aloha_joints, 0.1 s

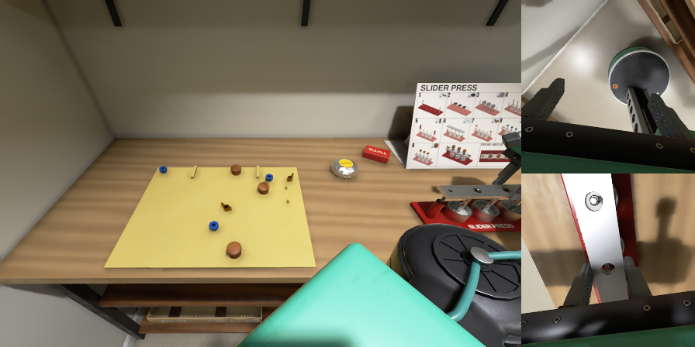R joints 84 138 -84 94 -86 91 82, 43 -804 123, 1 -1 -100, 81 -58 1, 40. L joints 6 122 23 126 133 -93 42, 349 351 329, 0 1 -100, 0 -100 -1, 110. Torso joints 610. Base. Head -37 42. Camera 117 -52 529, 60 -45 -66, -61 -80 0
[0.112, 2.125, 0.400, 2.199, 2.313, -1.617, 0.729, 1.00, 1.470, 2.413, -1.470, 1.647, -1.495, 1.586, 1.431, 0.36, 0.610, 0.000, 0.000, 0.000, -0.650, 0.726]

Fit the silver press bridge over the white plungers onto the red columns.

[0.112, 2.125, 0.400, 2.199, 2.313, -1.617, 0.729, 1.00, 1.469, 2.411, -1.470, 1.647, -1.495, 1.585, 1.433, 0.25, 0.610, 0.000, 0.000, 0.000, -0.647, 0.726]
